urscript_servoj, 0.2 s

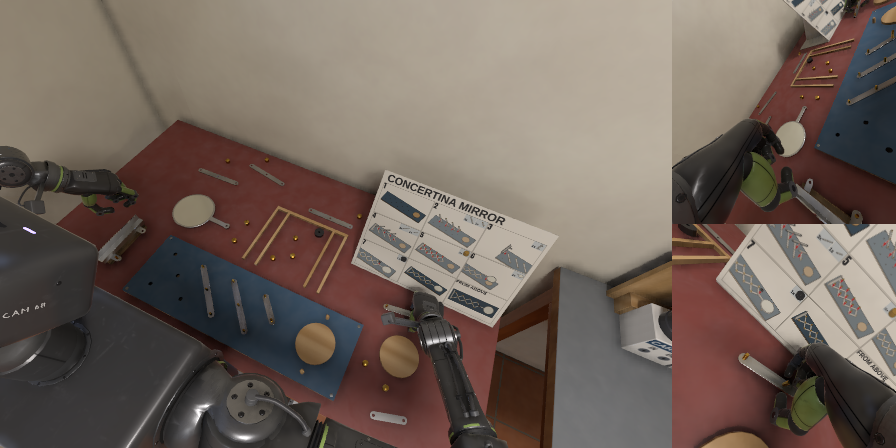R joints 55 87 -87 105 60 -25 28, 415 -430 -1, 0 0 -100, 99 14 0, 14, tips 17 27 106, 18 67 108, 7 43 74, -10 40 66, -22 39 60. L joints 111 115 -107 134 95 -61 -17, 292 358 160, 1 0 -100, -82 57 -1, 10, tips 18 -29 106, 18 -65 108, 6 -44 74, -10 -41 66, -21 -39 59. Torso joints 457. Base. Camera 77 -300 838, 52 18 -84, 41 -91 6
servoj([0.9630, 1.5110, -1.5161, 1.8363, 1.0447, -0.4400, 0.4894]) # right
rq_move(218) # right
set_thumb([0.017, 0.027, 0.106]) # right
set_index([0.018, 0.067, 0.108]) # right
set_middle([0.007, 0.043, 0.074]) # right
set_ring([-0.010, 0.040, 0.066]) # right
set_little([-0.022, 0.039, 0.060]) # right
servoj([1.9400, 2.0050, -1.8741, 2.3464, 1.6578, -1.0665, -0.2880]) # left
rq_move(228) # left
set_thumb([0.018, -0.029, 0.106]) # left
set_index([0.018, -0.065, 0.108]) # left
set_middle([0.006, -0.044, 0.074]) # left
set_ring([-0.010, -0.041, 0.066]) # left
set_little([-0.021, -0.039, 0.059]) # left
set_torso([0.457])
set_base([0.000, 0.000, 0.0000])

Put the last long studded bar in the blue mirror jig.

servoj([0.9509, 1.4993, -1.5218, 1.8223, 1.0220, -0.4237, 0.5072]) # right
set_little([-0.021, 0.039, 0.059]) # right
rq_move(227) # left
set_index([0.017, -0.065, 0.108]) # left
set_ring([-0.010, -0.041, 0.065]) # left
set_base([0.000, 0.000, -0.0003])
